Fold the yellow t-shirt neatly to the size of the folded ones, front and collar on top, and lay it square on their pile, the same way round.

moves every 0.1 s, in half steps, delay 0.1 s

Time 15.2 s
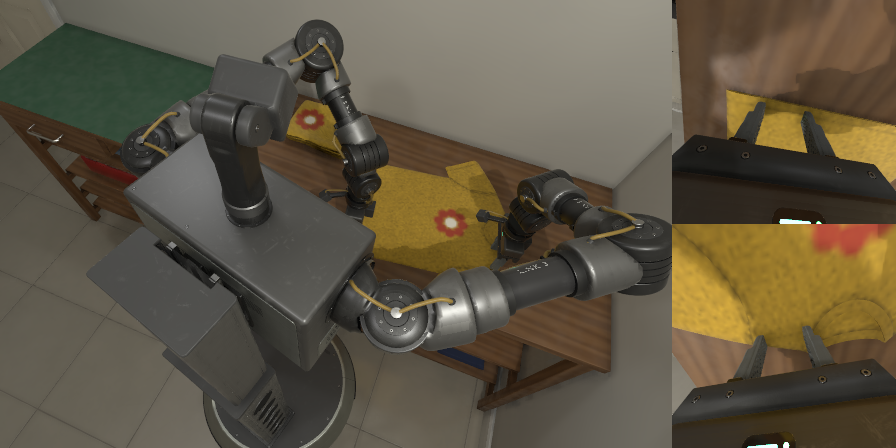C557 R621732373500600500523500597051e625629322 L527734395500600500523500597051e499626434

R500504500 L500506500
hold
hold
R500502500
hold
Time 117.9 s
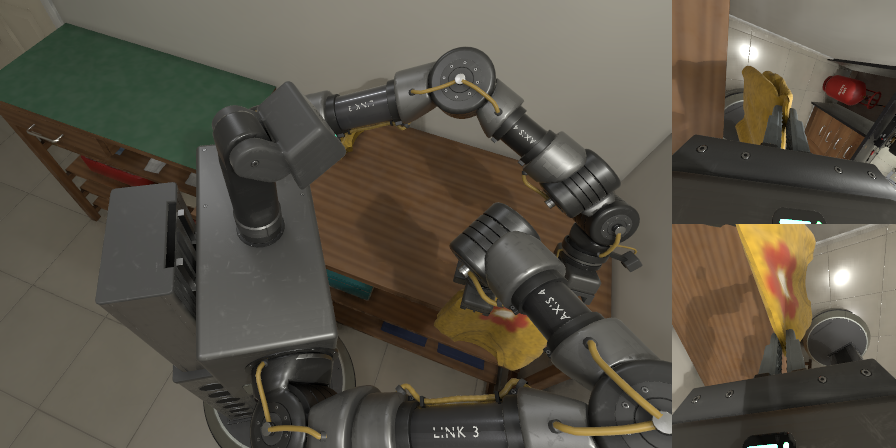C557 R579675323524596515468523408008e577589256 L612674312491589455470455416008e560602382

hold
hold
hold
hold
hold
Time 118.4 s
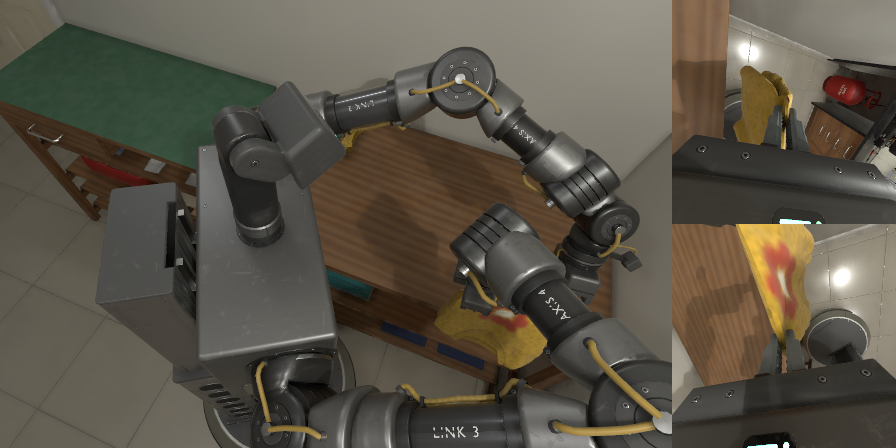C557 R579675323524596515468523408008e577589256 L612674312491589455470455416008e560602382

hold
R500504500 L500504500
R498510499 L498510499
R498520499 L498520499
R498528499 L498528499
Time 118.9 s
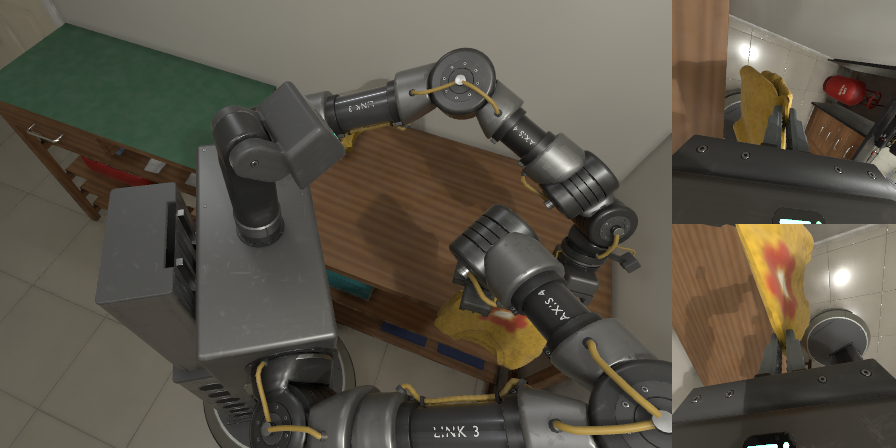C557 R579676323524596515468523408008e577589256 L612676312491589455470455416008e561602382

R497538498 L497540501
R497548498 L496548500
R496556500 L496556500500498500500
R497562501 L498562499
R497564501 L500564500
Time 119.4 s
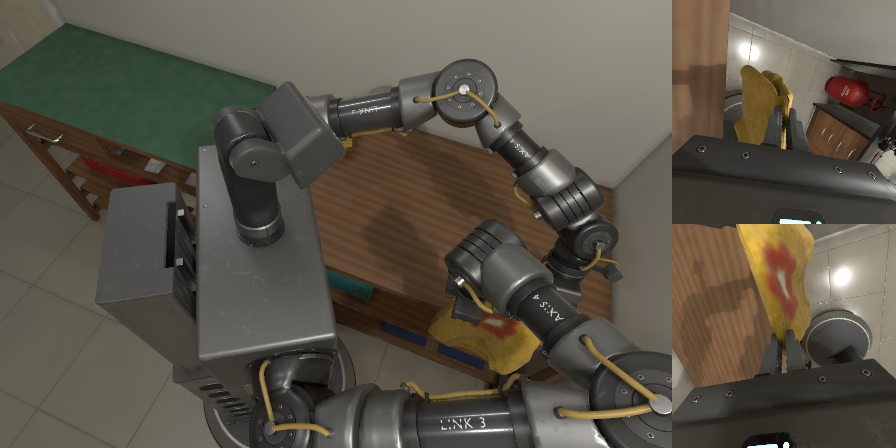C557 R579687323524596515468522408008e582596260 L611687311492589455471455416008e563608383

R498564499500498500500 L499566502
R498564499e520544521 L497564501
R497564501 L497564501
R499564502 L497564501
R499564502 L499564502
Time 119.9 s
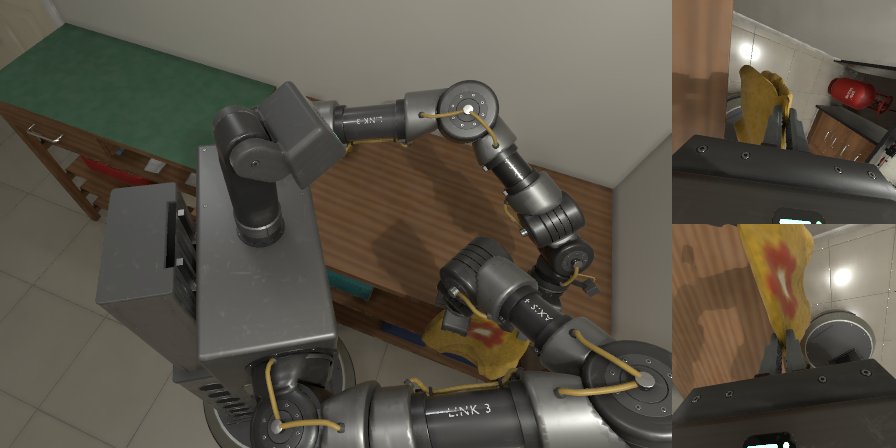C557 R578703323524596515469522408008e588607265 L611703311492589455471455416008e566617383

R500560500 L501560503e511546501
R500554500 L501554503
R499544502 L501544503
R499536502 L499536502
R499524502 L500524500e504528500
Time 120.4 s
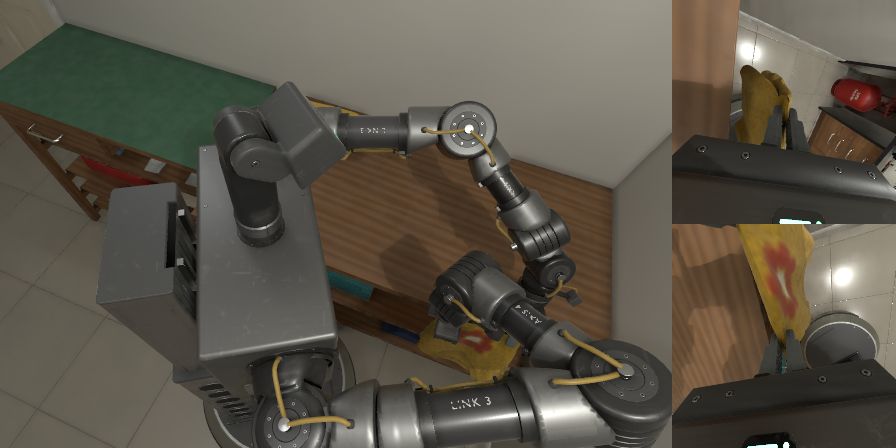C557 R578717323524596515469522408008e592620269 L611717312492589455471455416008e569628382

R500514500 L500514500e503522502
R500506500 L500506500
hold
hold
hold
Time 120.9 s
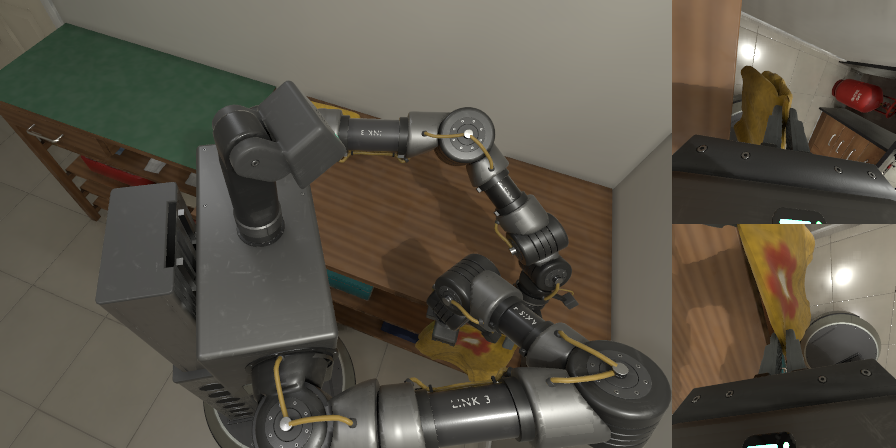C557 R578720323524596515469522408008e593624269 L611720312492589455471455416008e570632383

hold
hold
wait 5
R499502502 L499502502
R500506504 L500504504
R501512507 L502510508
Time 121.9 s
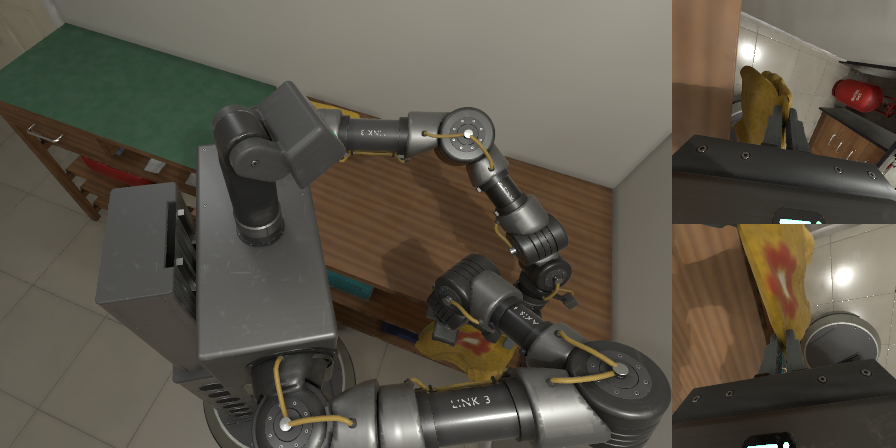C557 R578720323524596515469523408008e593624270 L611720312492589455471455416008e570632383

R503516511 L503516511
R503522515 L503524515
R504526521500502500500 L505528519
R506528526 L507528525
R508528530 L508526530
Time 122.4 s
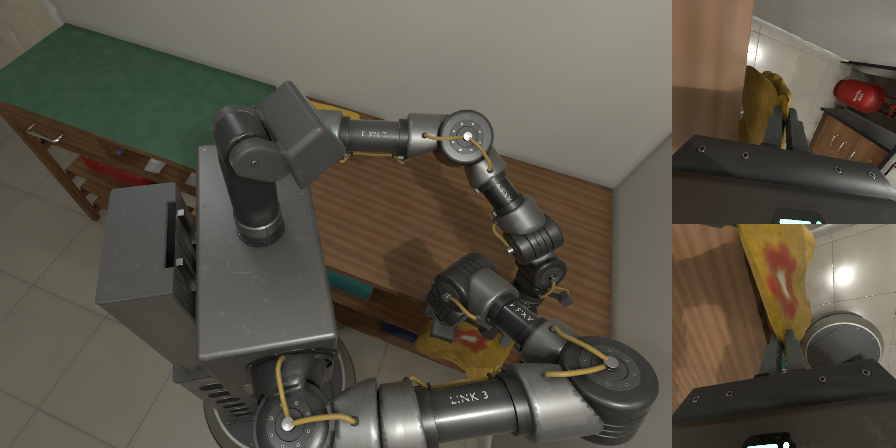C557 R579724326524596515468522408008e593628273 L611725315492589455471455416008e570635384

R510520535 L511518538
R511510541e495506534 L512510544
R515504547 L515504547
R515502550 L515502550
R518500554 L519500552
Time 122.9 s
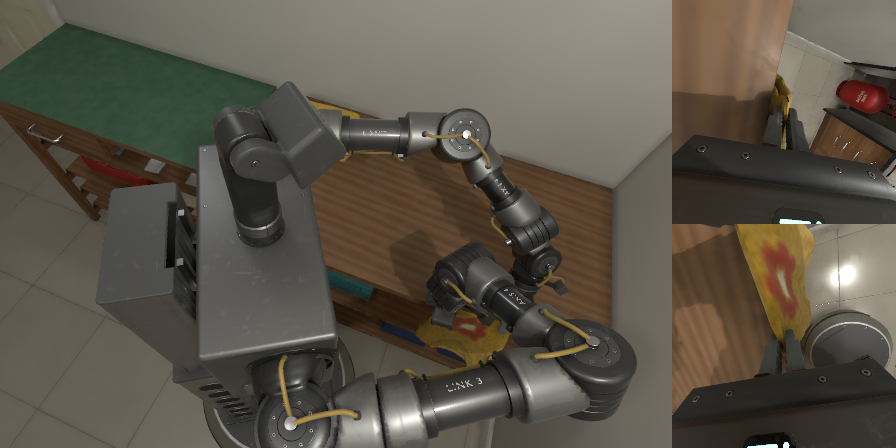C557 R582729336524596515468522408008e592632280 L614729324492589455471455416008e570637389

R518500554 L519500552
R520500555 L520500555e499510530
R518500554 L520500555
R518498554 L518500554
R518498554501500498500 L518500554499498497500
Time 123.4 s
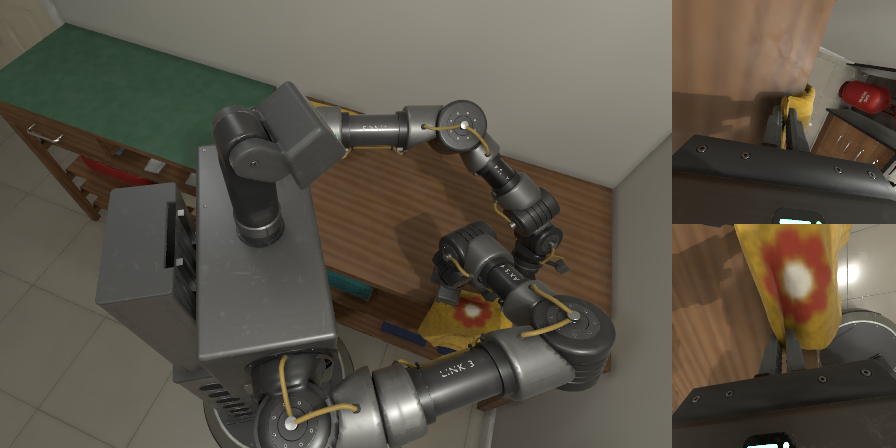C557 R587729349524596515468522408008e590634289 L619729338492589455471455416008e570639397

R518498554 L517500551
R516498553500500496500 L517500551500498496500
R516498553 L518500554500498496500
R517498551499498497500 L518498554497496496500
R518498549499498497500 L519498552497496496500
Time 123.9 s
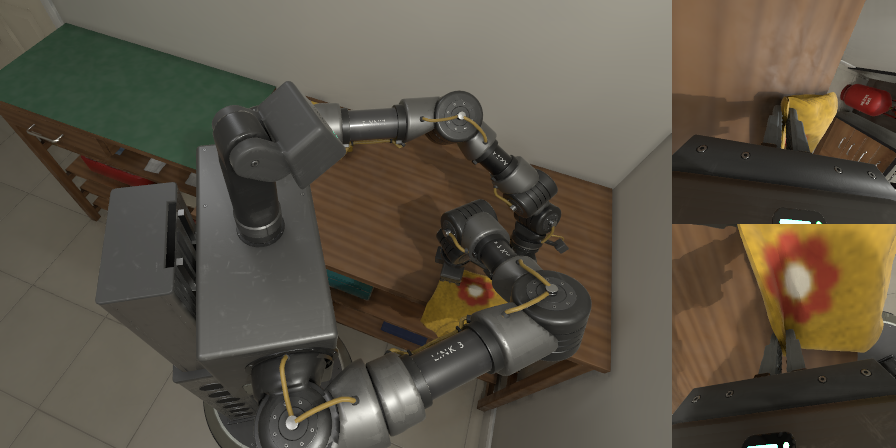C557 R591729362525596515468522408008e587635299 L624729351495589454471455415008e569639404

R516498548 L519498552499496497500
R517498544498496495500 L519496552499490493500
R517496539496490491500e474494545 L520494550499484490500
R518492538494488490500 L521492553498480487500
R515490538494486490500 L520492555500480488500e484502560
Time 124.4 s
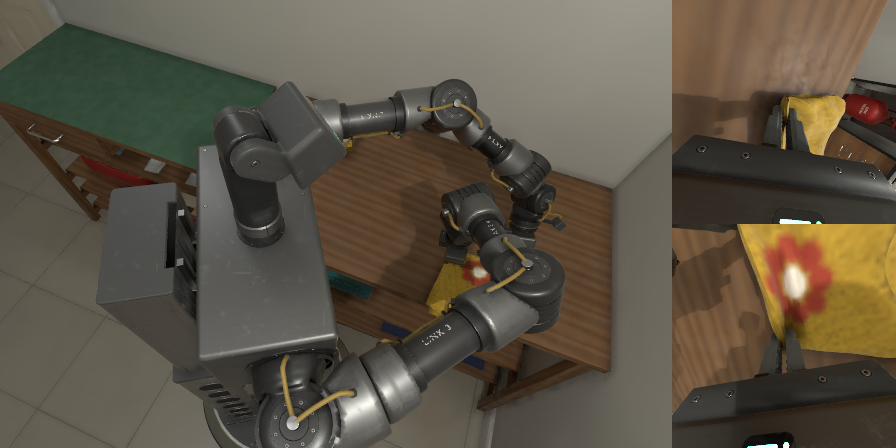C557 R596728373528595514473521406008e582636310 L628728363502588453475455414008e567639413

R517490535494488490500e479504534 L521492553500478488500e481502558
R516488532494486490500e481510530 L520490550500478488500
R516488529494484490500e483510527 L519488552501476487500
R512486527494482490500e484508523 L517484551502474485500
R513484526495480488500e487504518 L516482553502470485500
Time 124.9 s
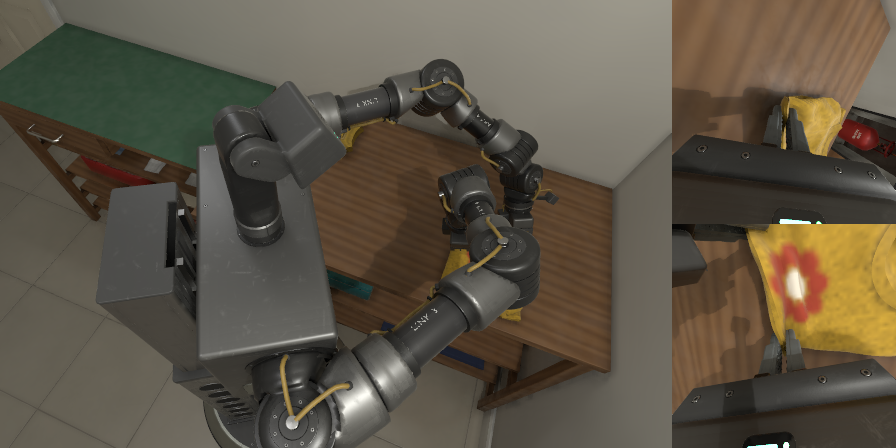C557 R600726382534593512486518403008e576636318 L633726377520587455487457411008e563638427

R513480526494478485500e488498514 L516480553502468485500
R515478522496478486500e494502510 L515478550502470485500
R513476519495480488500e496504507 L512478544503472486500
R512478516496482491500e499504502 L510480540502474488500
R509482512498484492500e501502503 L507484532503478490500
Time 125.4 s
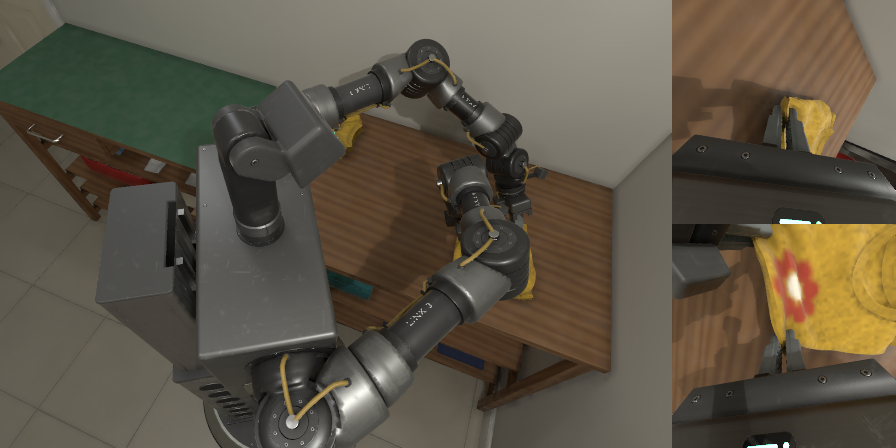C557 R603721388541590515505514401008e574637321 L637721389542584464505459409008e557636439

R507484508498488492500e501498498 L508482527502482492500
R505488507498490495500 L504486521501488494500
R503490504499492497500 L503492515500492496500
R503492504499496497500 L502494508500494496500
hold
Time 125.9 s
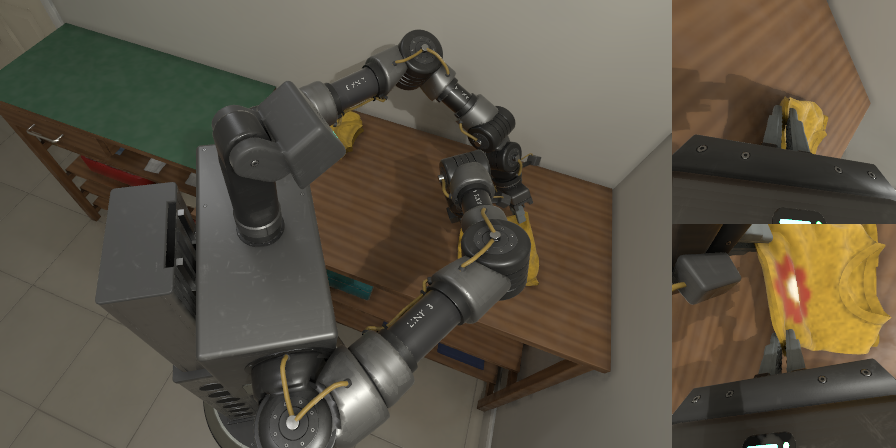C557 R605718390544588517516511402008e574636321 L639717396551581472515459410008e553634443

R500500500
hold
hold
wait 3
B500500505
L500500500 B500500515
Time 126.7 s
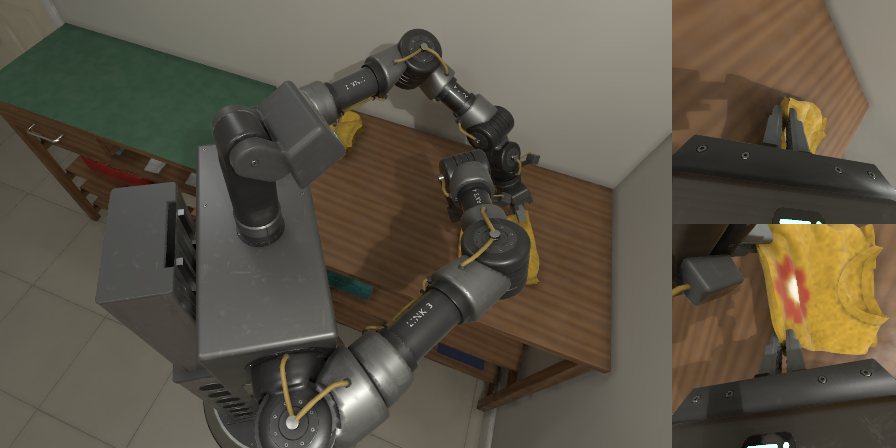C557 R605717390545588517516511402008e574636321 L639717396553580473515459410008e553634444

B500500527
R496498503 L497500505 B500500538
R495498504500498500500 B500500547
B500500556
Re503508499 L499498502 B500500564
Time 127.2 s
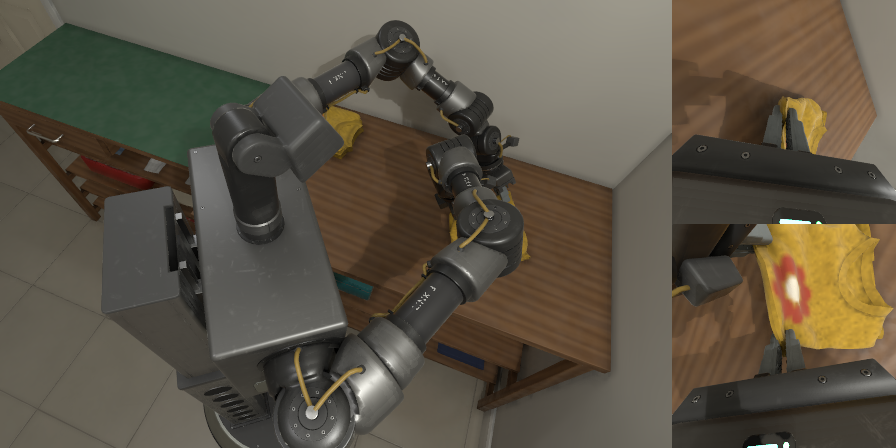C557 R597717405542588522527511404008e573636333 L629717415555580479525459412008e539634452

B500500570
R497500501 B500500574
L497500501 B500500577
B500500579
B500500579
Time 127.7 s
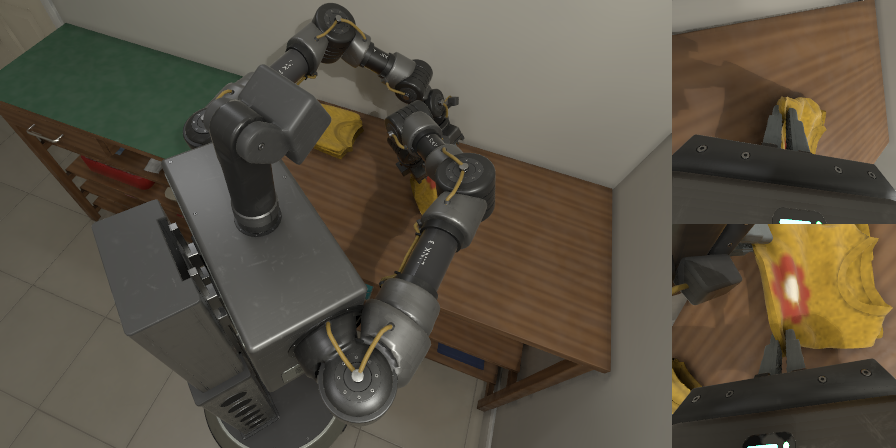C557 R570717435535588533552511415008e567637359 L599717453559580494547459422008e502634466

B500500577
R500498500 B500500575
B500500569
B500500564
B500500556
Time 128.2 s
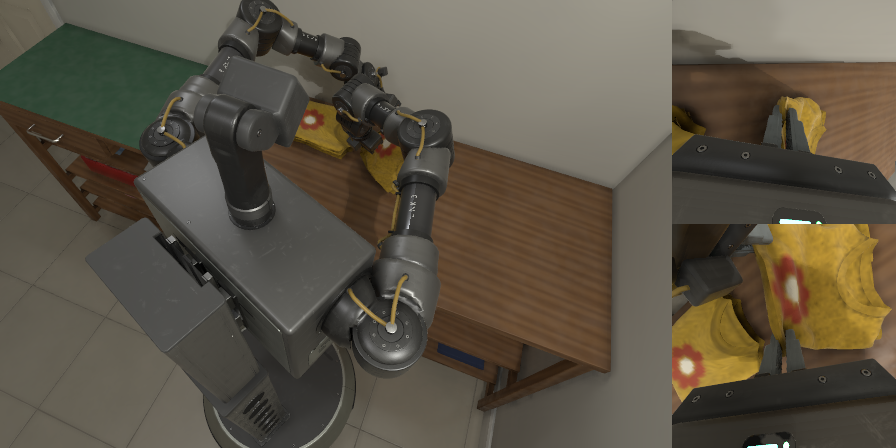C557 R531717461523588542575511435008e550637389 L553717487558580512569459440008e453634468

L504498497 B500500547
R504500497 B500500536
B500500527
L503500499 B500500516
R503498499500500500500 L505500498
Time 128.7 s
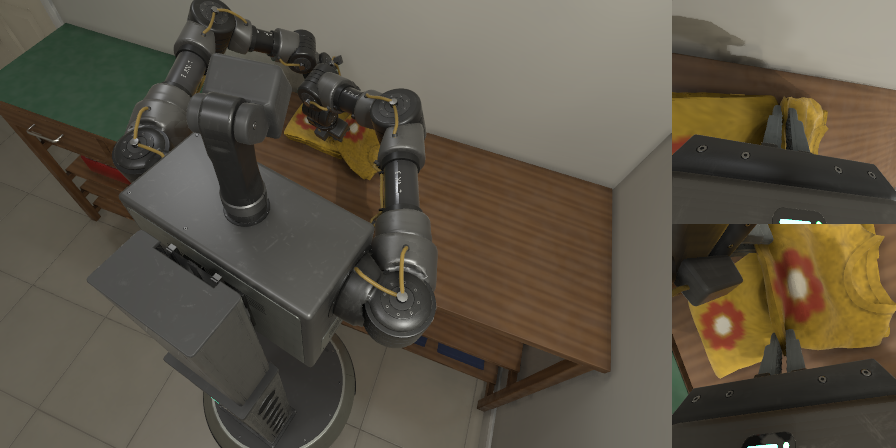C557 R511717467517588545584511446008e542637398 L529717496556580520577459451008e437634465

hold
L503500499
R501500498
hold
hold
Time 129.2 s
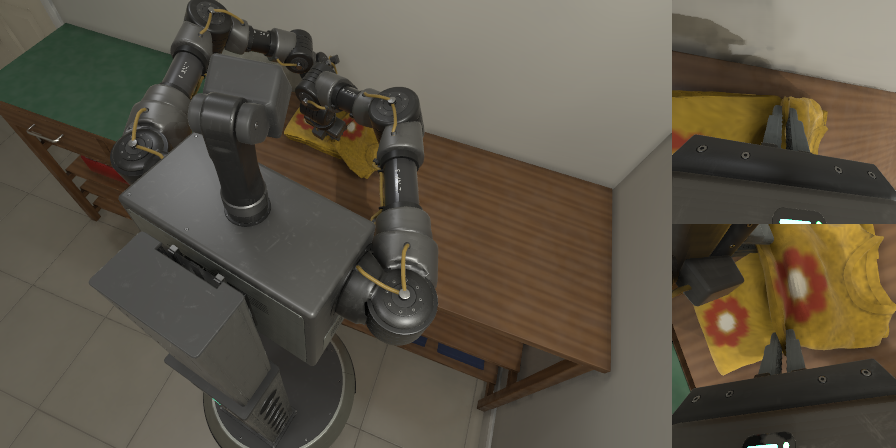C557 R510717468517588545584511447008e541637398 L528717497556580521577459451008e436634465

hold
hold
R503500499 L503500499 B500500501
R505500498 L506500497 B500500503
R506500497500502500500 L509500496500502500500 B500500505
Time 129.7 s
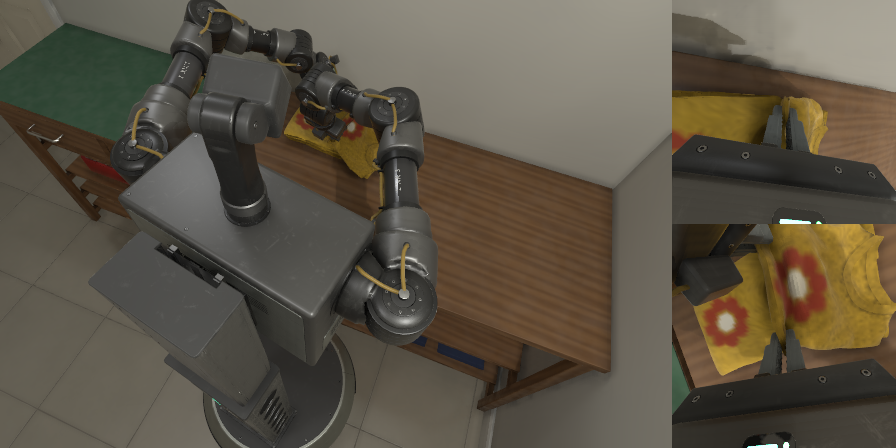C557 R510717468517588545584511447008e541637398 L528717497556580521577459451008e436634465

R509498496 L511500497 B500500507
R511498497500502500500 L514500496500502500500 B500500509
R514498496500502500500 L517500494500502500500 B500500512
R516500495500504500500 L521498491500504500500 B500500514
R522500494500504500500 L526498491500504500500 B500500515
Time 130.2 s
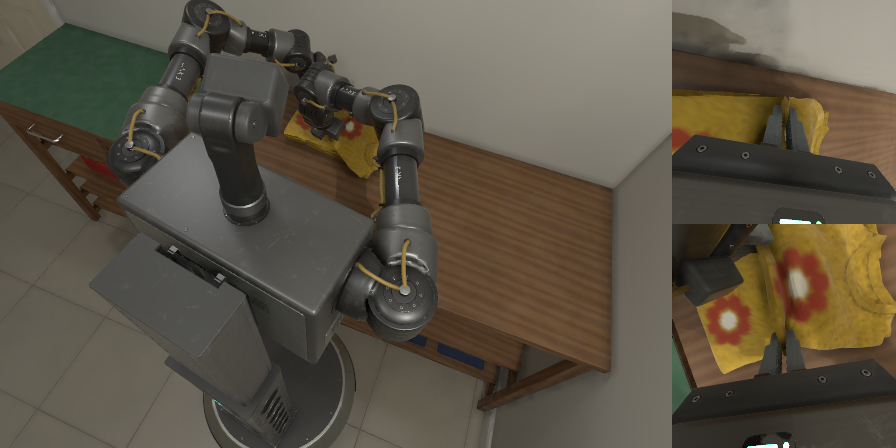C557 R508717468516588545585511448008e541637401 L526717497555580522578459453008e433635463

R527500492500504500500 L531498490500506500500 B500500517
R533500491500506500500 L539500488500506500500 B500500519
R535500490500508500500 L543500485500506500500 B500500520
R538500489500508500500 L547500485501508498500 B500500520
R541498489500508500500 L550500485501508498500 B500500522
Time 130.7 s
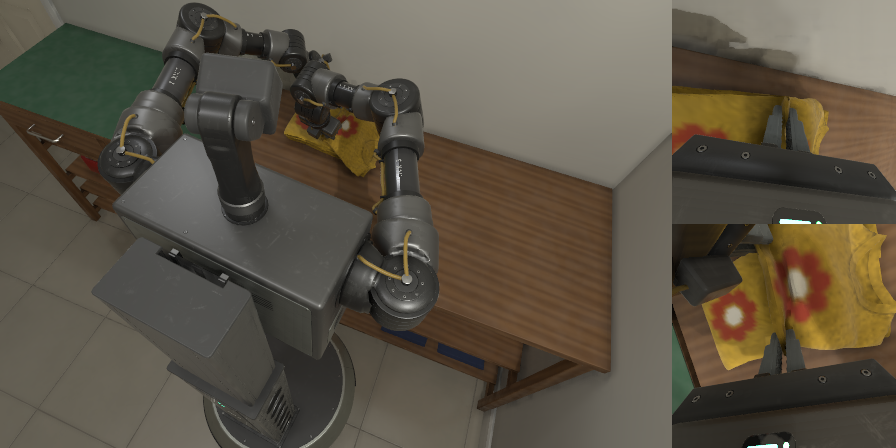C557 R506717469515588545586511450008e542637405 L523717498555581522579459454008e432636460

R544498488500508500500 L554500482500508500500 B500500523
R546498487500508500500 L555500483500508500500 B500500523
R549500486500510500500 L558498482502510501500 B500500523
R549500486500510500500 L561498482502510501500 B500500524
R549500486500510500500 L562498480500510500500 B500500524
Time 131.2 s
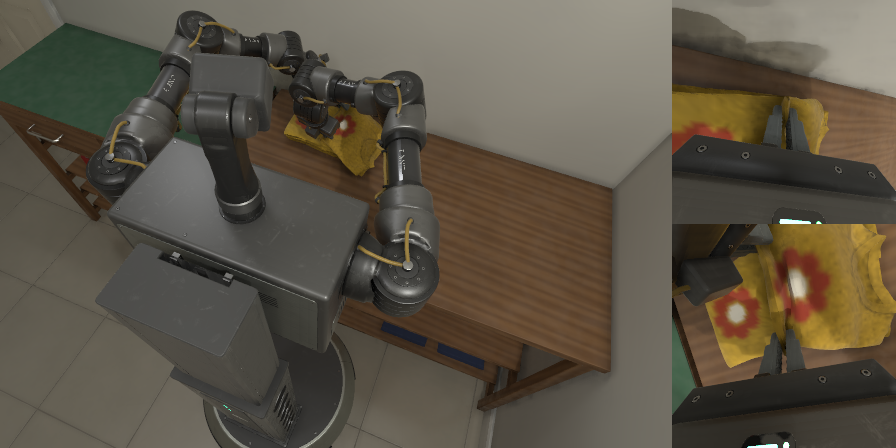C557 R505717469515588545586511450008e544636410 L521717499555580523579459454008e432637455

R551500487500510500500 L561500482500510500500e555500488 B500500524
R551500487500510500500 L562500480500510500500 B500500523
R551500487500510500500 L562500480500510500500 B500500522
R551498487500510500500 L561500482500508500500 B500500521
R551498487500510500500 L561500482501508498500 B500500520
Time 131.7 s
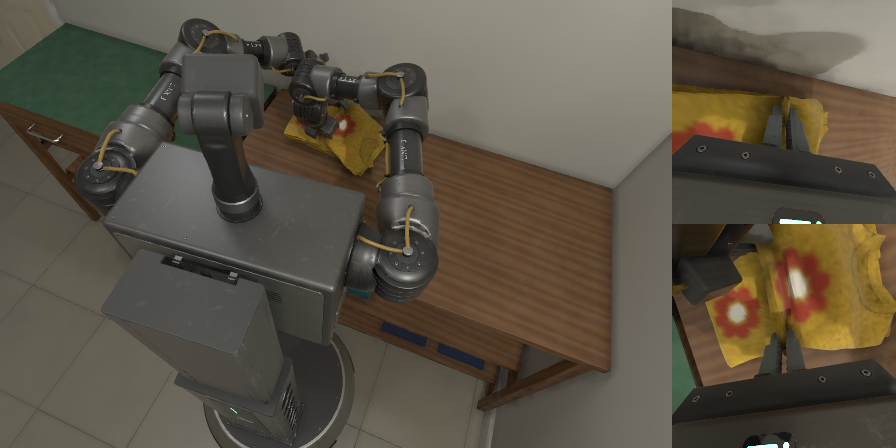C557 R504717469515588546586511451008e546636417 L521717499555581523579459454008e435639448

R546500487498508499500 L555500483501508498500 B500500519
R544500488498508499500 L553500484500510500500 B500500517
R541500489500508500500e527494497 L550498485502508501500 B500500516
R540498490501508498500e525490496 L547500485500508500500 B500500514
R537498491501508498500 L542500487500506500500 B500500512
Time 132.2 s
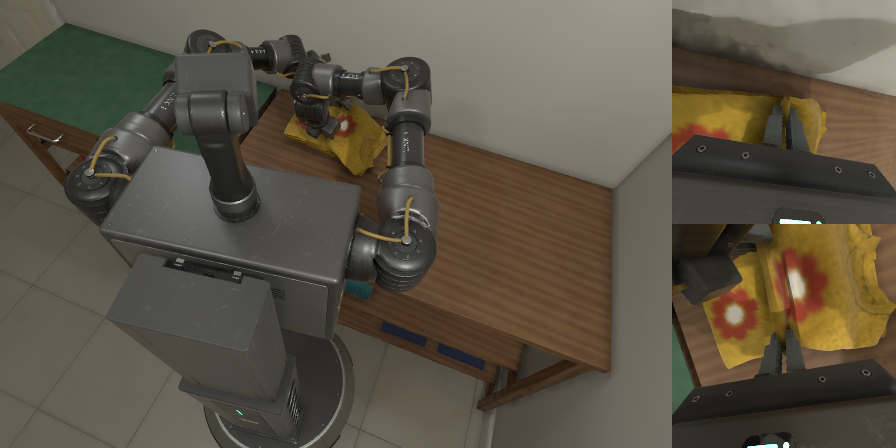C557 R506717469515588545586511450008e548635421 L523717498555580523579459454008e439641443

R532500493500506500500 L537500487500506500500 B500500510
R527502492500504500500 L534500489 B500500508
R523500492500504500500 L528500491500504500500 B500500506
R517500494500504500500 L525500493500504500500 B500500503
R515500494 L517500494
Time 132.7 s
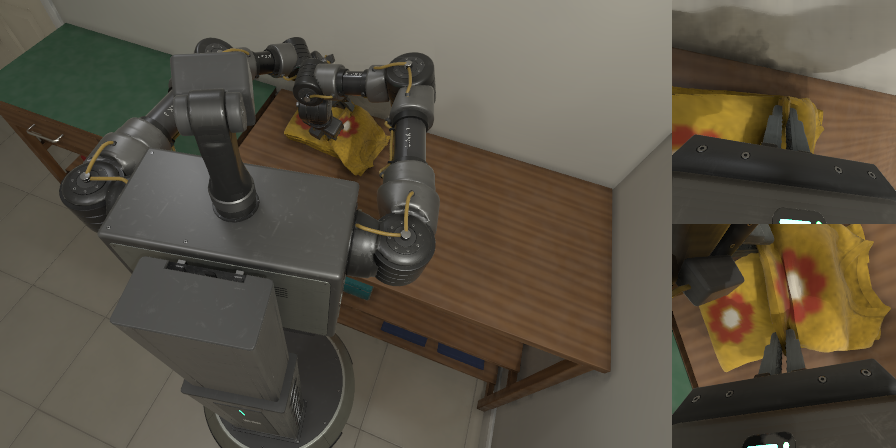C557 R508717468516588545585511449008e550634422 L526717497555581522578459453008e443643440

R514500496498502499500 L515500494501502498500
L510500499
R505498498500502500500 L507500499500502500500
hold
L501500498
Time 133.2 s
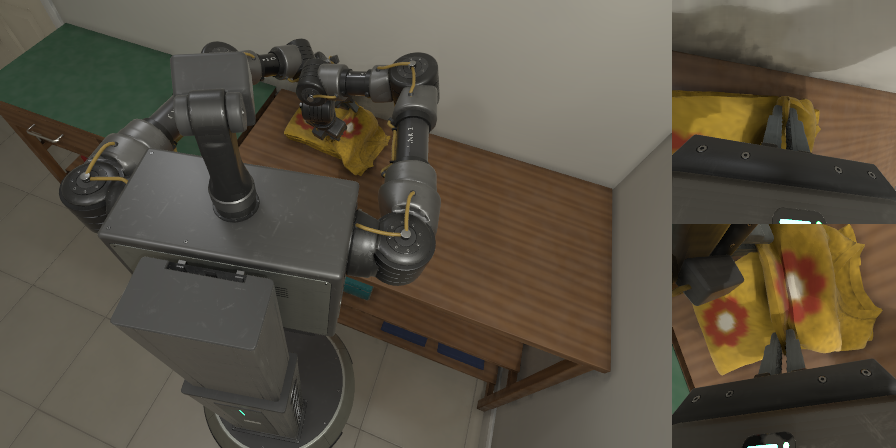C557 R510717468517588545584510447008e552634422 L529717497556580521577459451008e446644438

hold
hold
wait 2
L497500501
R497500501500498500500e496490500 L495500502500498500500
R495500504498494499500e494482499 L490500506500494500500
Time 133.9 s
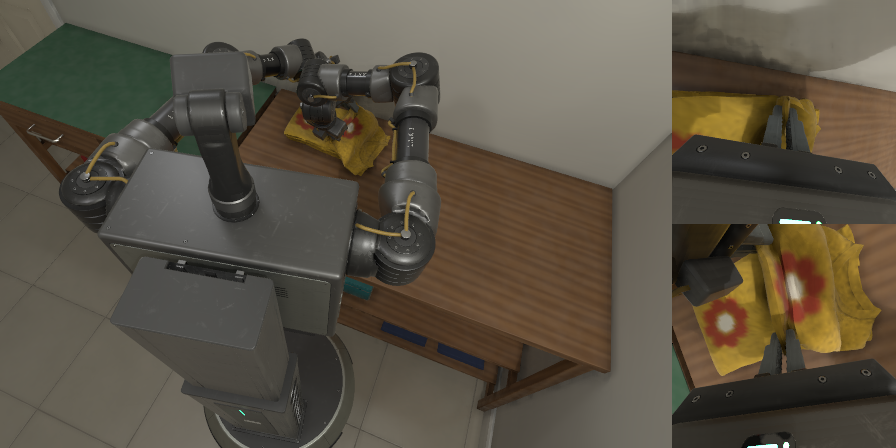C557 R511717468517588545584511447008e552634422 L528717497556580521577459451008e446644438

R493498505498492499500e491482500 L485500510500492500500
R490498506498490499500e489480499 L476500514500490500500
R486498508498488499500e489482499 L472498517499488502500
R483500509499486497500e487484499 L470498517499488502500
R481498510499486497500e487486499 L469498519499486502500
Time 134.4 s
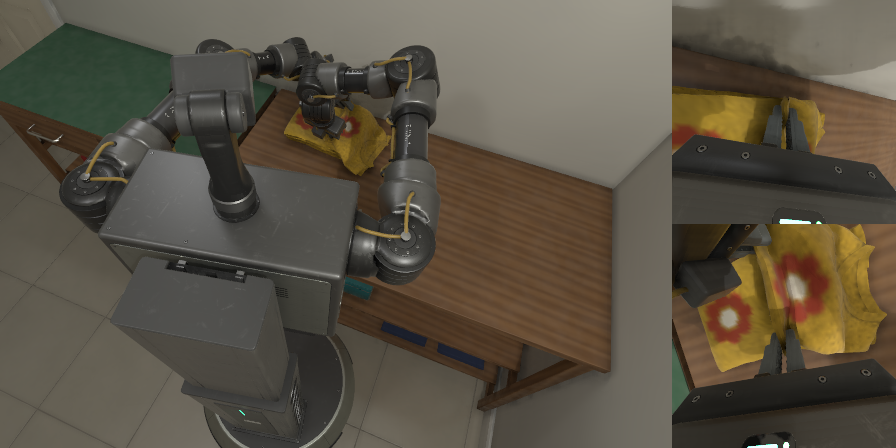C557 R509717469515588545588509453008e550630422 L524717499554581524580459457008e442643440

R479500509498484499500e488492500 L465500517500486500500
R478500511497486498500 L465500517500486500500
R478500511497488498500 L465500517497488501500
R476500510497490498500 L466500515496492503500
R474500509497492498500 L464502514496494503500
